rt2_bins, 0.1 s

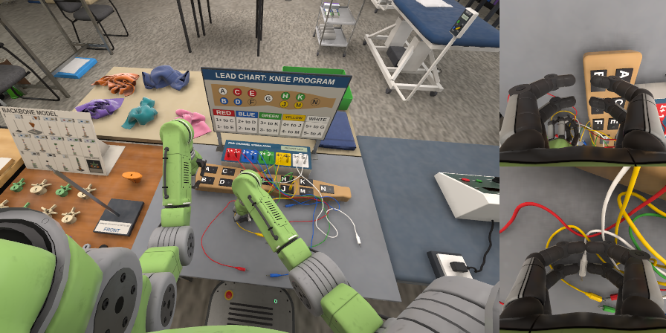R 410 51 757, 1 0 -100, 40 -91 0, 0, tips 18 -3 131, 18 11 129, -18 13 130, -18 -13 130. L 491 263 871, 0 0 -100, 99 -12 0, 19, tips 18 17 130, 18 -18 130, -18 -18 130, -18 18 130. Base. Camera 104 9 1543, 57 6 -82, 11 -99 0

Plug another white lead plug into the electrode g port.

0 128 128 128 128 128 128 255 128 133 124 128 120 123 128 119 122 128 137 122 128 128 128 128 128 128 216 128 128 128 128 128 128 128 128 128 128 128 128 128 128 128
